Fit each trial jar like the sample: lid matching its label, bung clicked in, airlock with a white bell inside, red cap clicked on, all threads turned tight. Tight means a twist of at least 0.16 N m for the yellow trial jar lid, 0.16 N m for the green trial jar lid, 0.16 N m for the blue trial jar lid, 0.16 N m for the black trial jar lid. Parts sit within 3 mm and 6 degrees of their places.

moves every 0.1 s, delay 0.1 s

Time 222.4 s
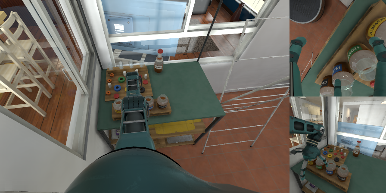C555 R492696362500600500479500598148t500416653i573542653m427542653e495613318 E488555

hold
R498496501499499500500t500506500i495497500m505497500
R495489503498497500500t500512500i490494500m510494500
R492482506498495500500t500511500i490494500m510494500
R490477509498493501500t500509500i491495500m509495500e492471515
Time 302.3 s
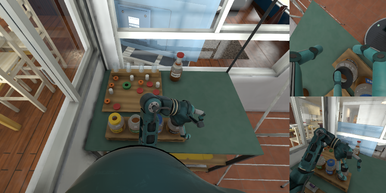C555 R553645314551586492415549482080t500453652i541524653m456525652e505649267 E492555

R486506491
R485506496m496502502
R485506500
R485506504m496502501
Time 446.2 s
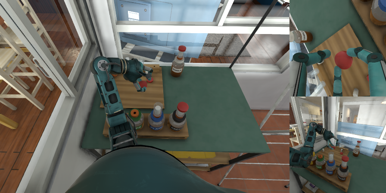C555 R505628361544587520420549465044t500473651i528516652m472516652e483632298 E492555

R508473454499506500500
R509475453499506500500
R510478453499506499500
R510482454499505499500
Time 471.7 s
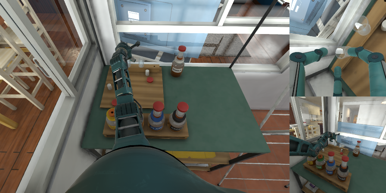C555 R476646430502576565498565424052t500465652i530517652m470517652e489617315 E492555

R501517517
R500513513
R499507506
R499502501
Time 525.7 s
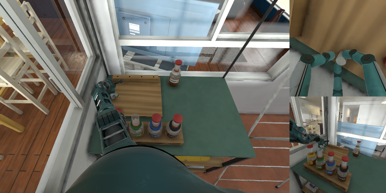C555 R449695394502596529491529405022t500484651i518510652m481511652e474621306 E492555

hold
hold
R500498500e500497500
R500492500e500491500
R500483500e500484500
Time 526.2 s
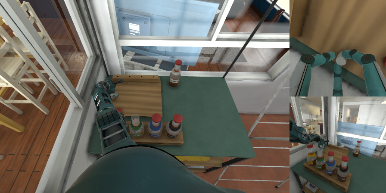C555 R449695394502596529491529405022t500484651i518510652m482511652e474621306 E492555

R501477500e501482498
R501475499e501483497
R500476499e501482498
R500481500e499478501
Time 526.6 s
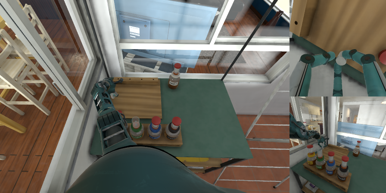C555 R449694394502596529491529405022t500484651i518510652m482511652e474621305 E492555

R500490500e498478504
hold
hold
R500500500
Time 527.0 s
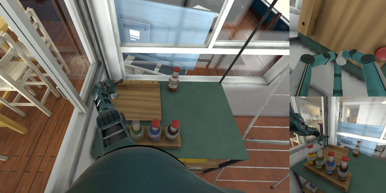C555 R449695394502596529491529405022t500484651i518510652m482511652e474621306 E492555

hold
hold
hold
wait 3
R503487496500501500500
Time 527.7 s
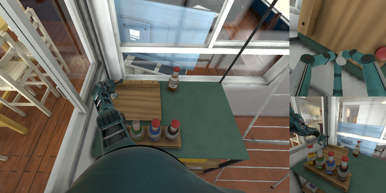C555 R449695394502596529491529405022t500484651i518510652m482511652e474621306 E492555

R505474492500503500500
R509468483500505500500
R513465475500507499500
R516465469500509499500
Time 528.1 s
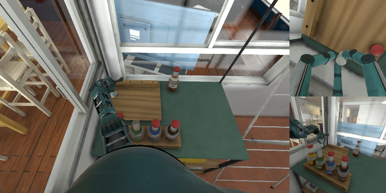C555 R452684389504596529486529405022t500484651i518510652m482511652e478632295 E492555

R519467465500510500500
R521469462499510500500
R522471461499510499500
R523473460499510499500
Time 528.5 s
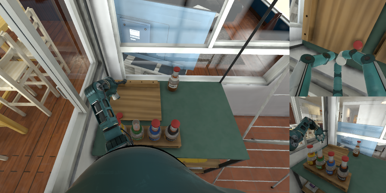C555 R461669373508596529473530408022t500484651i518510652m482511652e483640284 E492555

R523475459499510499500
R524477458499510499500
R525479457499510499500
R525480457499510499500
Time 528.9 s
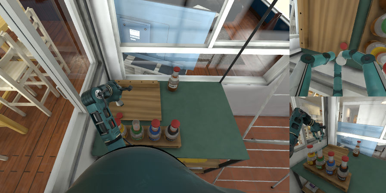C555 R471659355512596527460530413022t500484651i518510652m482511652e487645275 E492555

R525482456499511500500
R526485456499511500500
R527487456499510499500
R524492461499508499500
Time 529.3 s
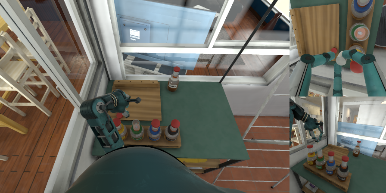C555 R483651335515596525447529420022t500484651i518510652m482511652e491648267 E492555

R518498472499505499500
R511501484
R505501494
hold
